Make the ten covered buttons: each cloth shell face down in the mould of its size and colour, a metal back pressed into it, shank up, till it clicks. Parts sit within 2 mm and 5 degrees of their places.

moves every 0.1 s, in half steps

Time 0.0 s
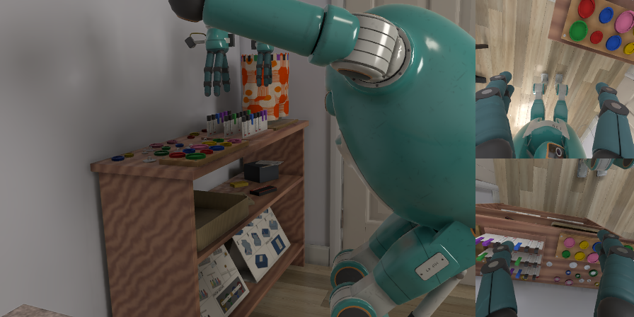C512 R524521636500600500480500402126t500425646i512574647m488574647e593480660 L490521548500600500521500598126t500575645i512426647m488426647e482474475

hold
R500496500 L500494500
R500484500e498492501 L500482500e499498503
R502468499e498480501 L502466499e498492505
R499454498499500503500e498470501 L500454500501500502500e500482504
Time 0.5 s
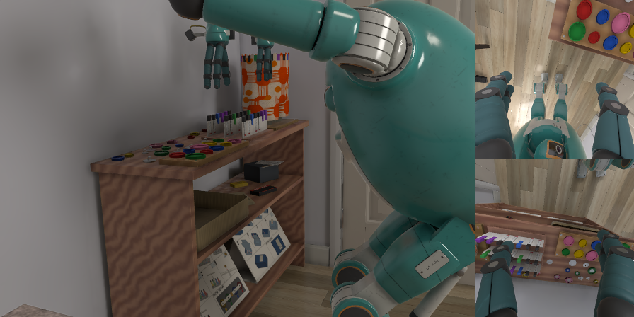C512 R524515636500600500480500402126t500425646i512574647m488574647e593478660 L490515547500600500521500598126t500575645i512426647m488426647e482473475

R499452498e498464501 L500452500e503472505
R500450500e499456498 L500450500e506466504
R500456500e501454497 L500456500e506464504
R500462500e503454496 L500462500e507466501
R499458498e504452495 L500460500e507464501
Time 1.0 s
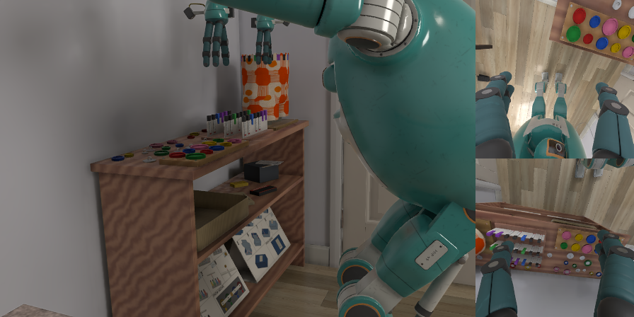C512 R524502636499600500479500402126t500425646i512574647m488574647e593466659 L490502548499600500521500598126t500575645i512426647m488426647e484464476

R502462499e504452495 L502462499e507464501
R500464500e507452496 L502464499e509466500
R497464499e506448495 L500464500e510466502
R497470499e507444492 L498470501e510470502
R500484500499498498500e509442491 L498484501e509476500
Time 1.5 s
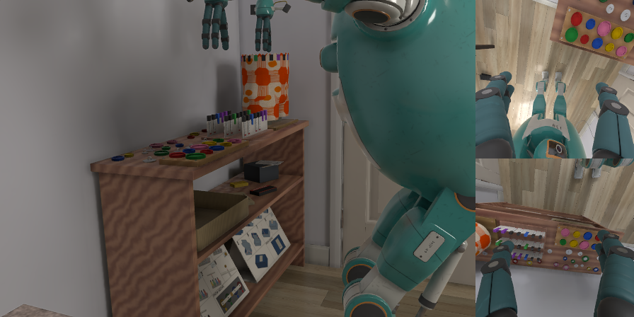C512 R524493636499600500479500402126t500425646i512574647m488574647e595452658 L490493548499600500521500598126t500575645i512426647m488426647e486454476

R500498500e502464495 L498500501499500498500e504494500
R498504501e497490499
Re496506502
L500494500
hold
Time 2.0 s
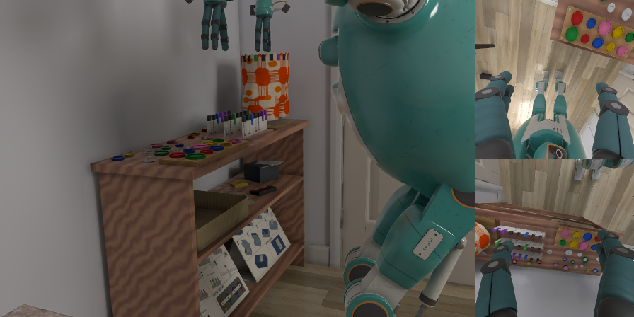C512 R524493636500600500480500402126t500425646i512574647m488574647e595448657 L489494548500600499521501598126t500575645i512426647m488426647e487454476

hold
hold
hold
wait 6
R517502502 L495506496500492500500t500495500i500505500m500505500
R536506509 L491514487500482500500t500488500i500512500m500512500e500492482
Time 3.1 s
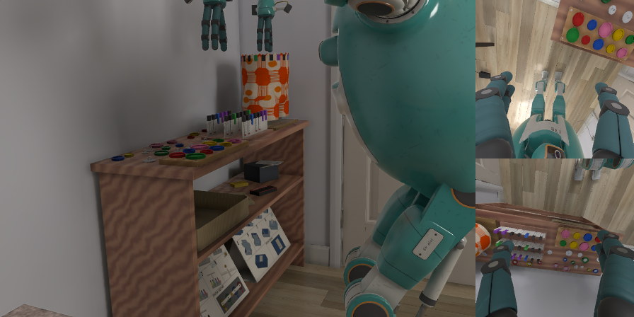C512 R526494636500600500480500402126t500425646i512574647m488574647e596449658 L489494547500600499517501599126t500572646i512429647m488429647e487454476

R559510514 L483524475500470500500t500488500i500512500m500512500e500488466
R580514520 L476532467500458500500t500490500i500511500m500511500e499498458
R592520522 L468540460500448500500t500493500i500511500m500511500
R595530523499500498500e581580501 L463550454500442500500t500494500i500511500m500511500
R595538523e596556486 L462550452501438502500t500495500i500511500m500511500
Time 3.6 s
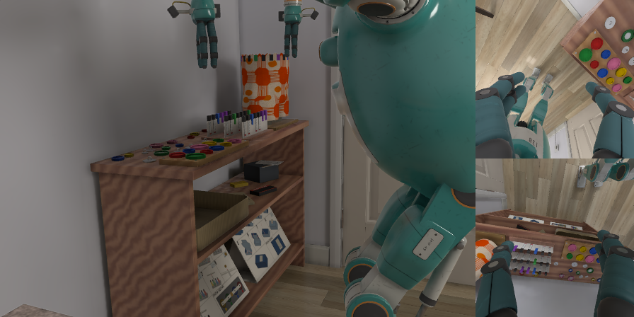C512 R549500642499600500480499402126t500425646i512574647m488574647e615467660 L481505536500600500471500596094t500558646i512447647m488447647e486455464

R595546523e605538473 L464550451500436500500t500494500i500511499m500511499
R591556519e610522461 L464548451500436500500t500493500i500511495m500511495
R582568516e608506451 L464554451500438500500t500492499i500512490m500512490
R572574513e595502449 L462552452500440500500t500491499i500513485m500513485
R565584509e577518449 L462552452500438500500t500491496i500511488m500511488
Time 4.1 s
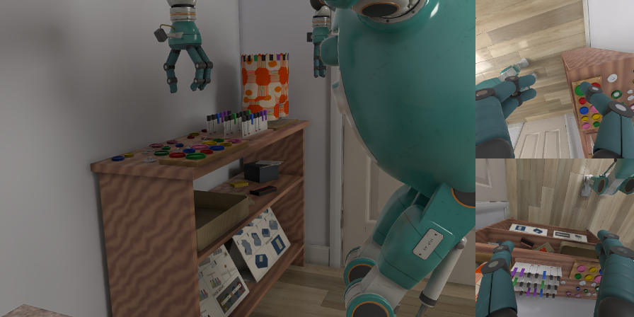C512 R572517647500600500480500402126t500425646i512574647m488574647e644473649 L470520523500600500422500563064t500547645i512467635m488467635e486461452

R555592503e564530454 L462554452501438502500t500491492i500503493m500503493e504536460
R547596500e551540456 L462558452500438500500t500491490i500503498m500503498
R540598495e540550459 L462558452500438500500t500488487i500502499m500502499
R533600490 L465562453500438500500t500490493i500501500m500501500
R528602485 L463568454501438502500t500492500i500507498m500507498
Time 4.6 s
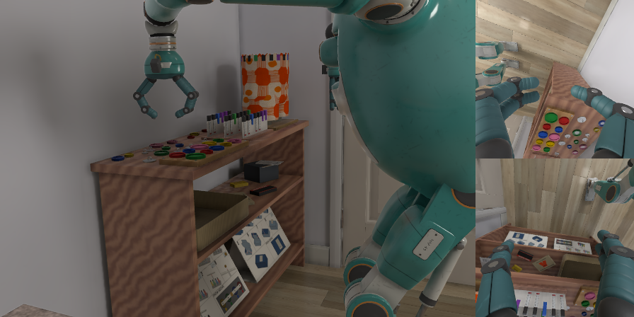C512 R584545646500600500480500402126t500425646i512574647m488574647e658484637 L460536510500600500400500508043t500531631i512471631m488471631e488470442

R525606483 L463576454500440500500t500505504i500501500m500501500
R519604479 L468578460500450500500t500501498
R516602478 L479572473501464502500t500500496
R512604476e498532492 L490556485501480502500t500496495e503518496
R510604472e494540492 L495538494500492500500t500496498i500504499m500504499e501516502
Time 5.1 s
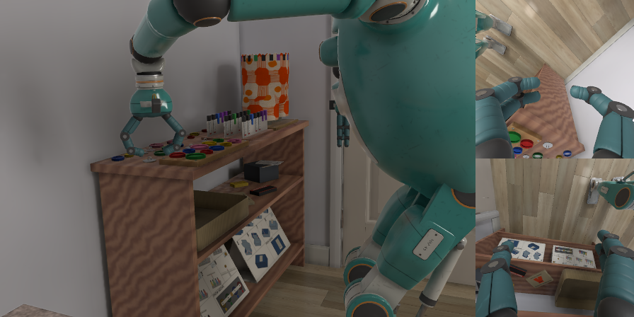C512 R589574640500600500480500402126t500425646i512574647m488574647e660494631 L454554502499600500404499473041t500530630i512472631m488472631e489479438

R509602470e494552483 L498518501t500499499i500499500m500499500
R506604468e492560480 Li500499500m500499500
R502604465e489566474
R500602462e487568471 L502502499i500499500m500499500
R500598460500498500500e485566467
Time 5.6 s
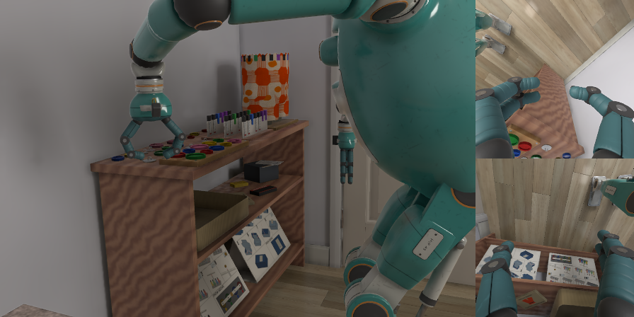C512 R590603631500600500480500402126t500425646i512574647m488574647e657510625 L454556502500600500404500472041t500529629i512472630m488472630e489480439

R500600457e482566464
R496598457e478564462
R495598455e476562458
R494596454e474560457
R493596452e469558457
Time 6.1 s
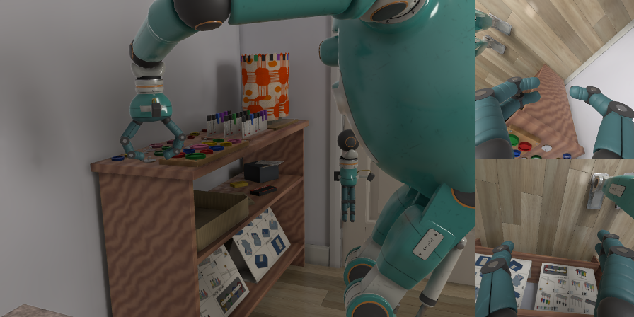C512 R589630619500600500480500402126t500425646i512574647m488574647e651528615 L454556502500600500404500472041t500529629i512472630m488472630e489480439

R492594450e466556457
R492592450e463552454
R492594446
R490590446
R491590444
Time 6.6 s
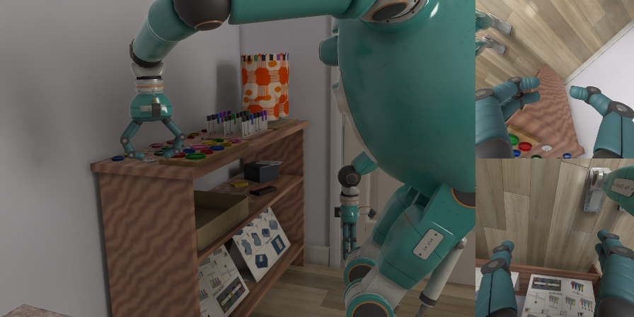C512 R587656605500600500479500402126t500425646i512574647m488574647e639543602 L454556502500600500404500472041t500529629i512472630m488472630e489480439

R490590442500498500500
R490588442
R489586443
R490578446
R492572450
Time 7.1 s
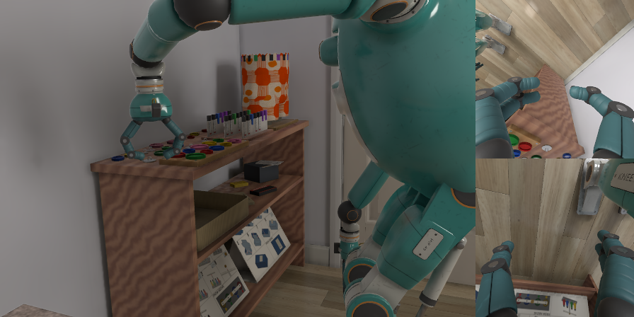C512 R584680590500600500480500402126t500425646i512574647m488574647e619554591 L454556502500600500404500472041t500529629i512472630m488472630e489480439

R496556462
R498536474502500499500
R501518488
hold
hold
hold
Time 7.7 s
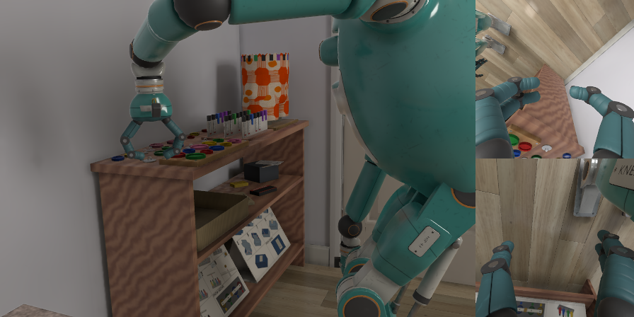C512 R583687585500600500480500402126t500425646i512574647m488574647e605558585 L454556502500600500404500472041t500529629i512472630m488472630e489480439

hold
B501498500
B501495499
B502492499
B503489499
B504487498
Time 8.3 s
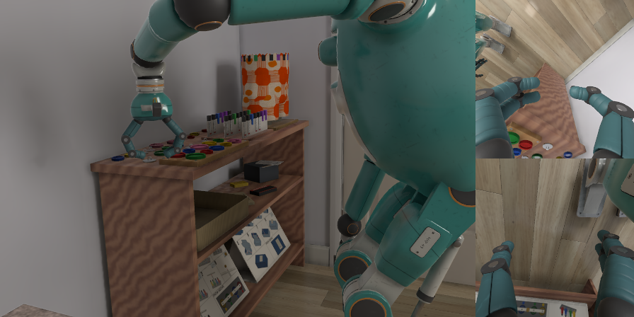C512 R583687588500600500479500402126t500425646i512574647m488574647e605557588 L454556506500600500404500473041t500529629i512472630m488472630e489480442

B504485498
B505482498
B506480497
B506478497
R500500500 B506476497
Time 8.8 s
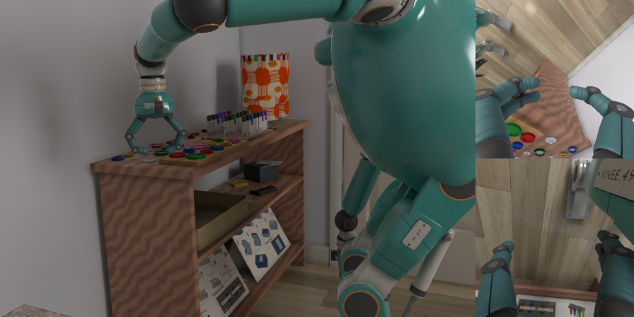C512 R583687599500600500478500402126t500425646i512574647m488574647e605557599 L453556518500600500404500474041t500529629i512472630m488472630e488480454

B507474497
B508472496
B509470496
B509468496
B509467496
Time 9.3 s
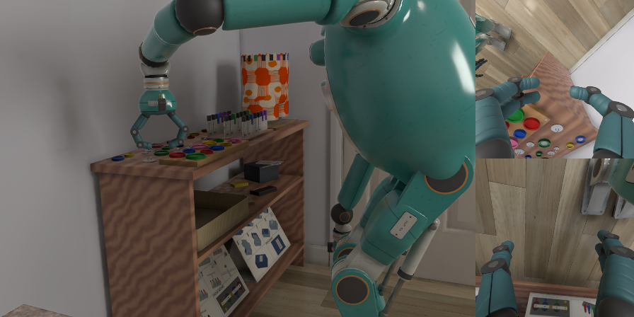C512 R583687616500600500477500403126t500425646i512574647m488574647e605557615 L452556536500600500403500475041t500529629i512472630m488472630e486480472

B509466496
B510465495
B510463495
B510462495
B511462495
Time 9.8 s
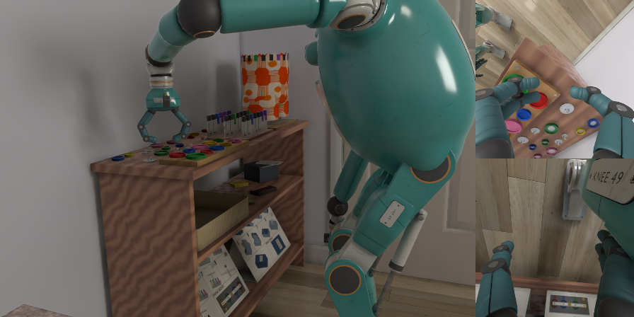C512 R584687637500600500475500403126t500425646i512574647m488574647e606557636 L451556560500600500403500477041t500529629i512472630m488472630e484480495

B511462495
B511461495
B511460495
B511460495
B510461495
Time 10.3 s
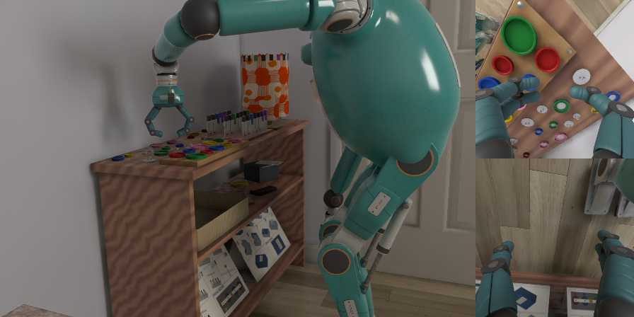C512 R585687659500600500473500404126t500425646i512574647m488574647e607557658 L451556585500600500402500479041t500529629i512472630m488472630e482480519

B510461495
B511461495
B511463495
B510463495
B510464495
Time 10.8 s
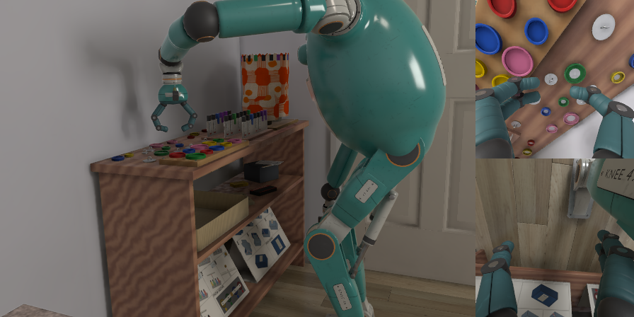C512 R587687681500600500472500404126t500425646i512574647m488574647e609557680 L451556610500600500402500480041t500529629i512472630m488472630e481480543

B510465496
B509467496
B509468496
B508470496
B508472496
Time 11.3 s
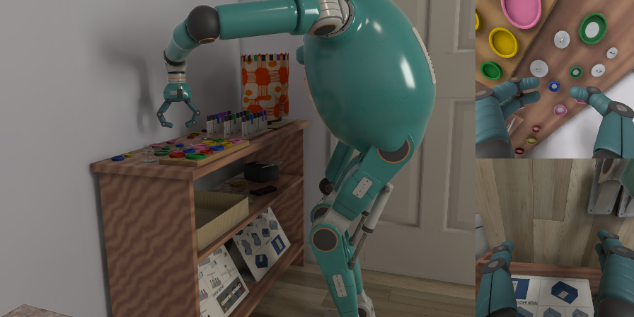C512 R589687700500600500470500405126t500425646i512574647m488574647e610557698 L452556631500600500402500482041t500529629i512472630m488472630e481480564

B507474496
B507475497
B506477498
B506480498
B505482497
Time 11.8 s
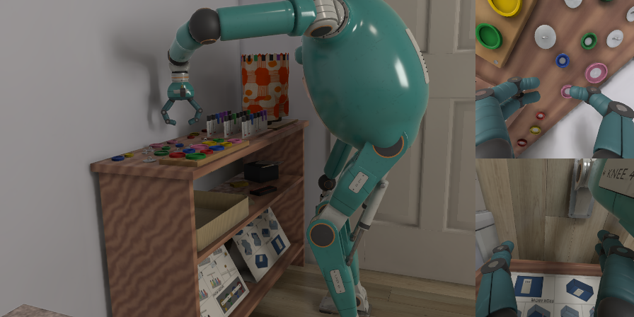C512 R590687714500600500469500405126t500425646i512574647m488574647e612557712 L453556646500600500401500483041t500529629i512472630m488472630e481480579

B504484498
B503487498
B503490499
B503492499
B502494499
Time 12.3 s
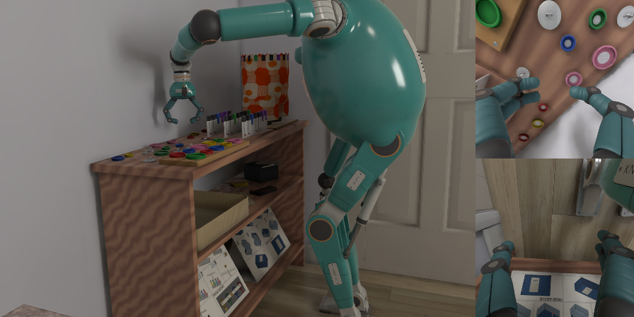C512 R591687721500600500468500405126t500425646i512574647m488574647e612557719 L453556654500600500401500484041t500529629i512472630m488472630e481480587

hold
hold
hold
hold
hold
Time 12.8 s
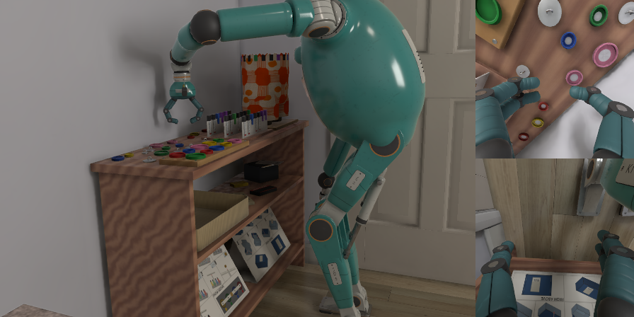C512 R591687722500600500468500405126t500425646i512574647m488574647e613557719 L453556655500600500401500484041t500529629i512472630m488472630e481480588

hold
hold
L493504499500494500500
L485508501500486500500
L476514501500478500500
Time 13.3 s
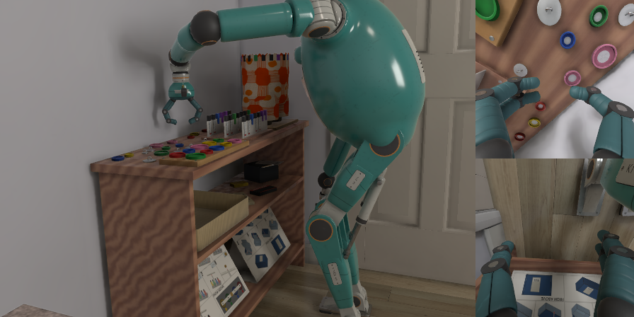C512 R591687722500600500468500405126t500425646i512574647m488574647e613557719 L451557655500600500402500479041t500529629i512472630m488472630e480481589

L464520500500468500500
L460526500498464501500
L462528501498466501500
L474526502500476500500
L485522501500486500500
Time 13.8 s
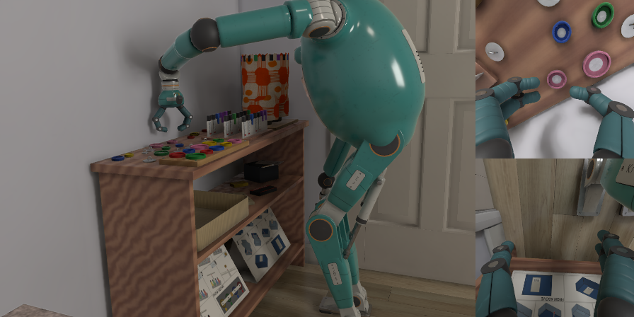C512 R591687722500600500468500405126t500425646i512574647m488574647e613557719 L442563655500600500412500452041t500530629i512472630m488472630e480486594

L494514501
hold
hold
L502520499
L500538500
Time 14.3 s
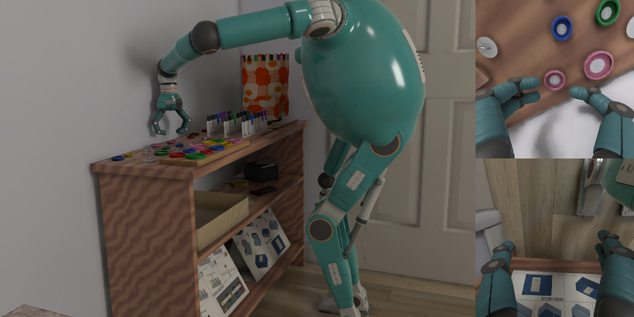C512 R591687722500600500468500405126t500425646i512574647m488574647e613557719 L441567656500600499413499450041t500530629i512472630m488472630e480487596

L500536500
L500522500
hold
L500504500
L500500500
hold
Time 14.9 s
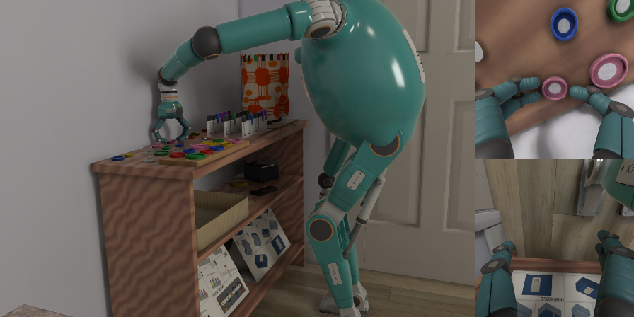C512 R591687722500600500468500405126t500425646i512574647m488574647e613557719 L441573656500600499413499450041t500530629i512472630m488472630e480491597

Lt500495500i500504500m500504500
Li500505500m500505500
Lt500495500
Lt500497500i500505500m500505500
Li500505500m500505500
